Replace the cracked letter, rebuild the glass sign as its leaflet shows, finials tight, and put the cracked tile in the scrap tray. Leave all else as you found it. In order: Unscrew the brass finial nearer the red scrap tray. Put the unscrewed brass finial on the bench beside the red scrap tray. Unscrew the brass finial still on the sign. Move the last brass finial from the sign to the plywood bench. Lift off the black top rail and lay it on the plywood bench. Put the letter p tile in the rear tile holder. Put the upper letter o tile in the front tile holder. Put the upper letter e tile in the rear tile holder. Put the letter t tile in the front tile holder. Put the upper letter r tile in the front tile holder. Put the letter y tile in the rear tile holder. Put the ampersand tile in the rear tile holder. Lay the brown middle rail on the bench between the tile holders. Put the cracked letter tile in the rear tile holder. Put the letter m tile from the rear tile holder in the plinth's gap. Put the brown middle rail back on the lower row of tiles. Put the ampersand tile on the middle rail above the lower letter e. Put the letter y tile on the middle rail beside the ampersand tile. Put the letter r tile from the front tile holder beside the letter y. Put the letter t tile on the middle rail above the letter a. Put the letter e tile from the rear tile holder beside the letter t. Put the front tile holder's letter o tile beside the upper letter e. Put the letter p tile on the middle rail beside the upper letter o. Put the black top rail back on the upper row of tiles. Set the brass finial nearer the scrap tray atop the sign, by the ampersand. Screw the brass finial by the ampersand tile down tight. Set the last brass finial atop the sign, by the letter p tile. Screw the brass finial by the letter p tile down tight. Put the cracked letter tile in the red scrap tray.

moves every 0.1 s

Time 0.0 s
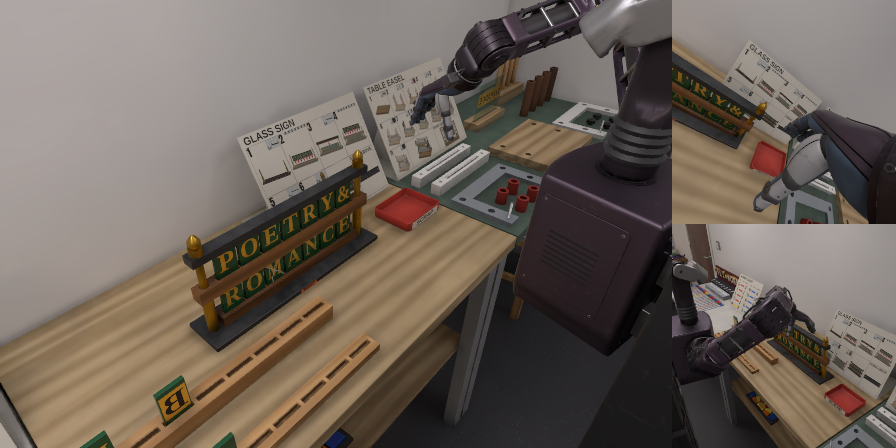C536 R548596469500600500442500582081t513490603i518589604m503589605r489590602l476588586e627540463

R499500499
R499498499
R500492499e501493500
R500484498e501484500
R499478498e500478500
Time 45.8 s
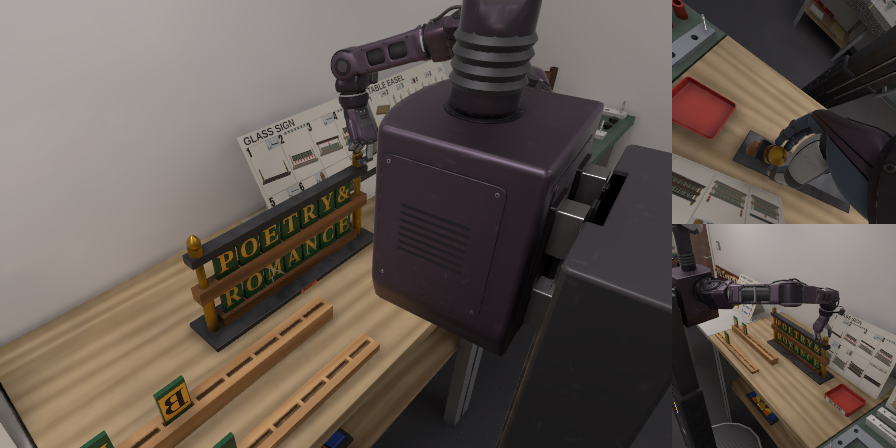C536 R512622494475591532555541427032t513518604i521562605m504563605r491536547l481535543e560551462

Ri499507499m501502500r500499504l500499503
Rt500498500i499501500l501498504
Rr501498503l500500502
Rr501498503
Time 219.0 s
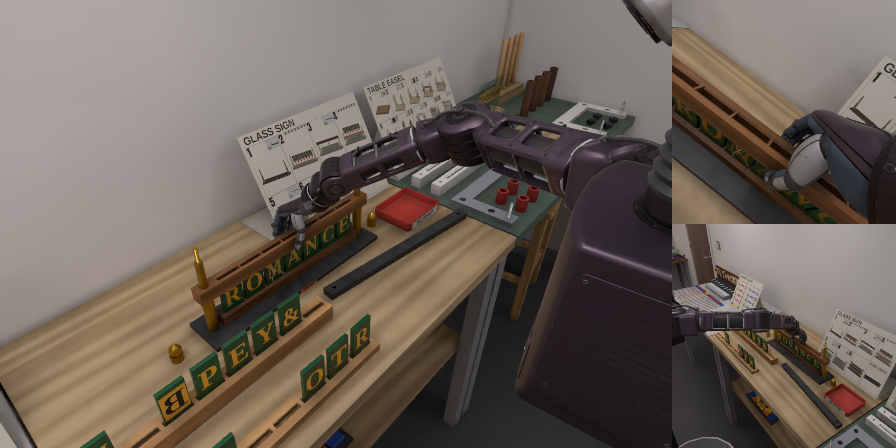C536 R473654453487598484421500561040t512513605i517565605m504566605r490566603l477568592e556582430

Rt500505500i500495500m500495500r500495500l500496500
hold
Ri500495500r500494500l500496500
Rt500504500i500494500m500496500r500494500l500496500
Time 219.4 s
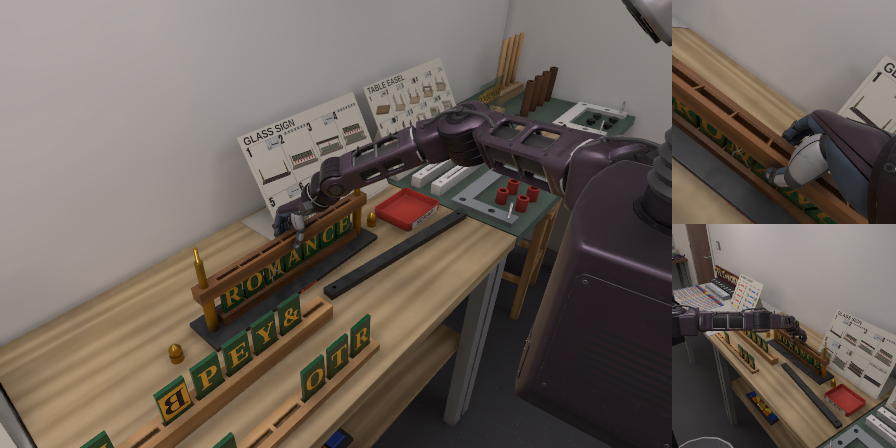C536 R473654453487598484421500561031t512517605i517560605m504561605r490560603l477564592e556582430

Rt500504500i500494500m500496500r500494500l500496500
Rt500499500i500497500m500496500r500494500l500496500
Ri500500499m500496500r500494500l500496500
Rm500495500r500499499l500495500
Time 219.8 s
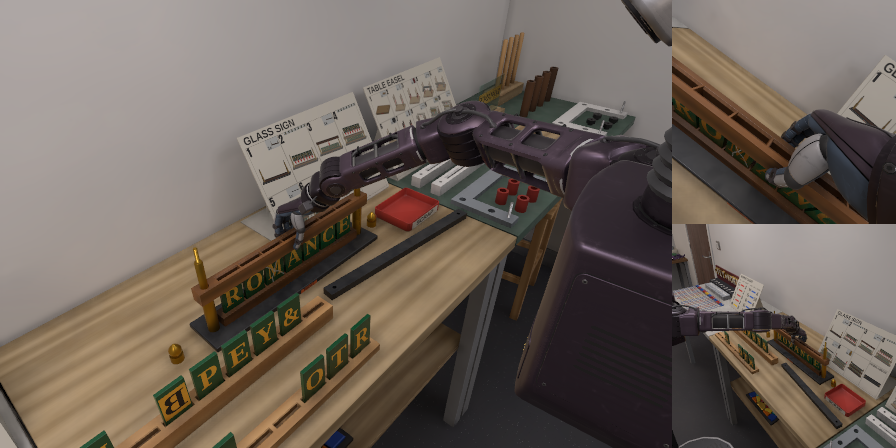C536 R472654453487598484421500561029t512516605i518558605m504557605r490555603l477559592e556582430

Rl500495500
Rt501512498i500494499m500498499r500497499l500496500
Rt503533488i500483495m500493496r500496499
Rt506540482i499479493m500490495r500495499
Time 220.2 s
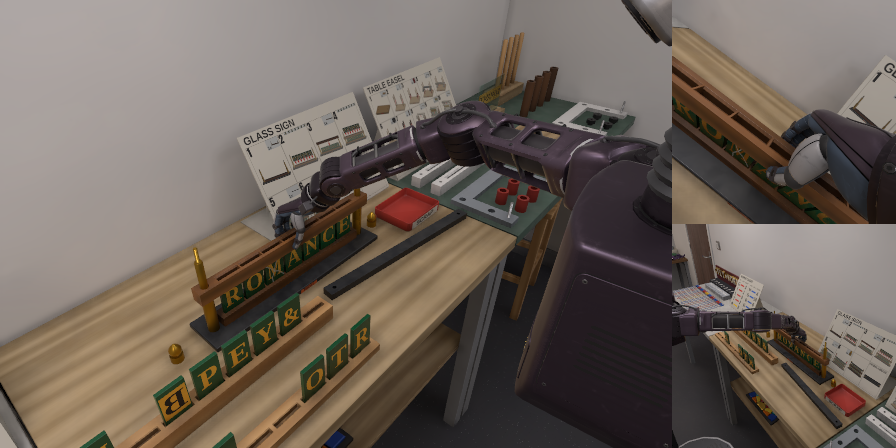C536 R473654453487598484420500561024t513519604i518557605m503556605r489555602l477554592e556582430

Rr500495498
Rt506537483
Ri500479492m501489496r501494498
Rt505536483
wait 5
R500496498
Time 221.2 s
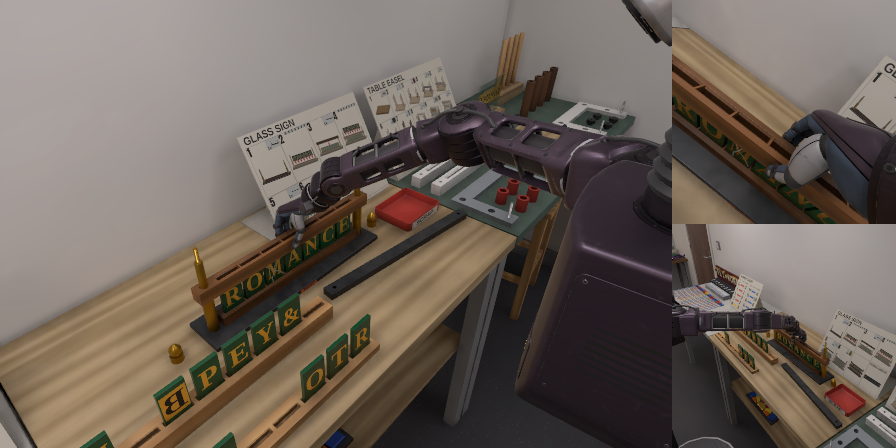C536 R473654453487598484420499560024t513520604i517557605m504556605r490555602l477554592e556582430

R500493498
R500493499
R500495499500501500500e498495500
hold
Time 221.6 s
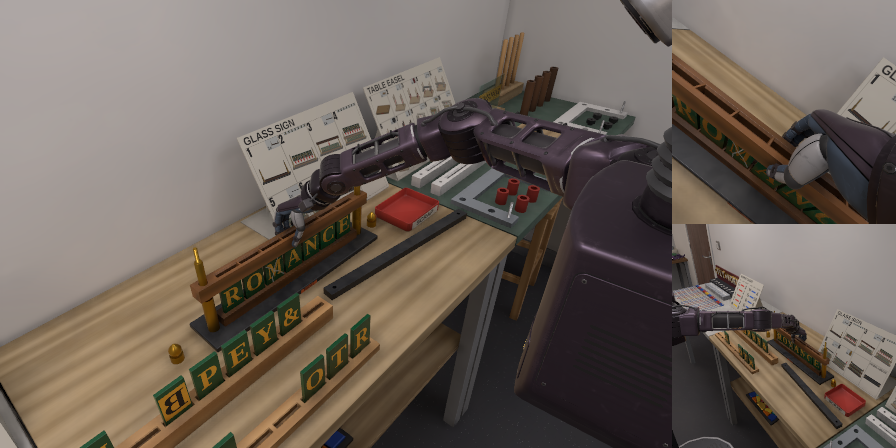C536 R473653453487598484420500560024t513520604i517557605m504556605r490555602l477555592e556581431

hold
hold
R501495499
R501493499
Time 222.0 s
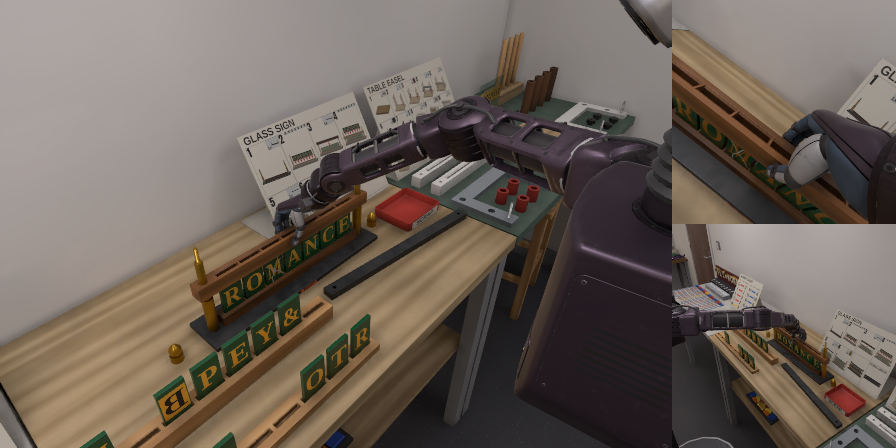C536 R473652453487598484420500561024t513520604i517557605m504556605r490555602l477555592e556580431

R500493498501500499500
R500496498
hold
R500498499500501500500
hold
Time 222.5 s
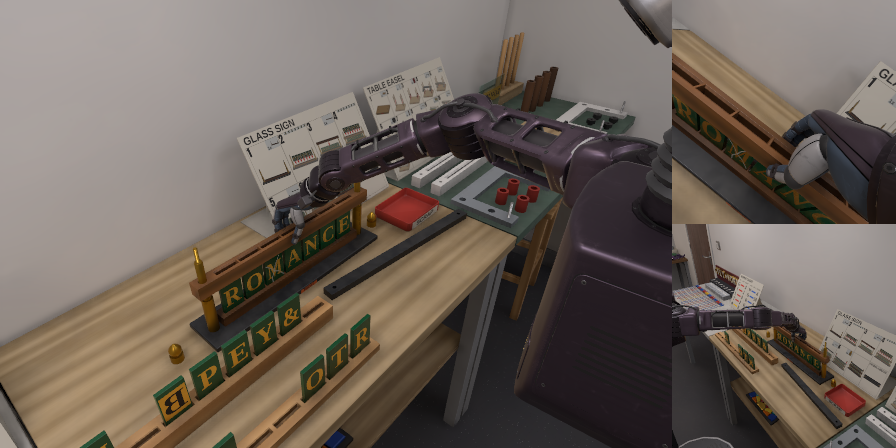C536 R473651453488598484420500561024t513520604i517557605m504556605r490555602l477555592e556579431

hold
hold
R500495498
R500491498
R501492499
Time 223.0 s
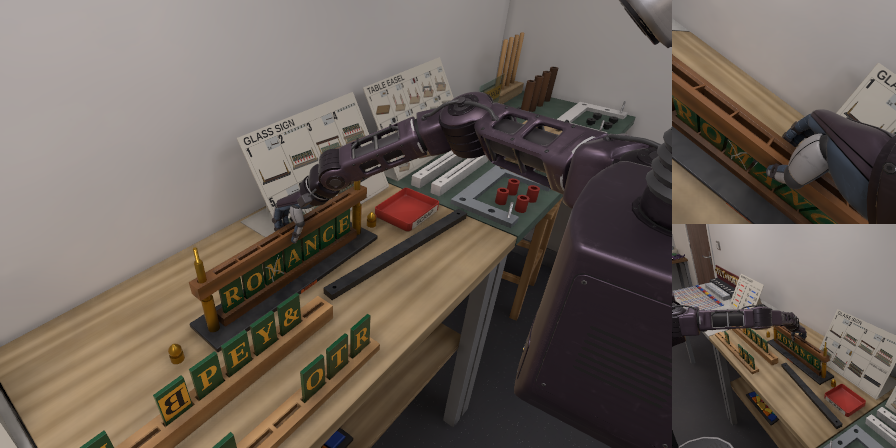C536 R472650453488598484420500561024t513520604i517557605m504556605r490555602l477555592e556578431

hold
hold
R500498498
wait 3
R500496498500500501500
